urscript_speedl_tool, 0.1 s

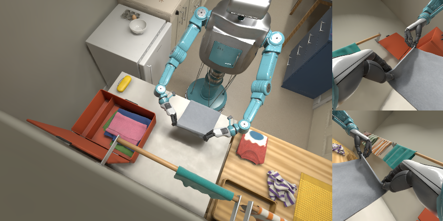R 68 1067 394, 25 74 -62, 28 -67 -69, 0, tips 16 40 125, 22 49 125, 4 48 125. L 252 1066 303, -65 74 -19, 71 67 21, 0, tips 17 -37 125, 22 -50 126, 5 -50 125. Base. Camera 1278, 1 91 41, 100 -2 0

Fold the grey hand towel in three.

speedl(in_tool([0.003, 0.031, -0.019, 0.00, -0.06, 0.07]), a=5) # right
rq_move(255) # right
set_thumb([0.000, 0.000, 0.000]) # right
set_index([0.000, 0.000, 0.000]) # right
set_middle([0.000, 0.000, 0.000]) # right
speedl(in_tool([-0.009, -0.014, -0.020, 0.00, -0.03, -0.03]), a=5) # left
rq_move(255) # left
set_thumb([0.000, 0.000, 0.000]) # left
set_index([0.000, 0.000, 0.000]) # left
set_middle([0.000, 0.000, 0.000]) # left
set_base([0.000, 0.000, 0.00])
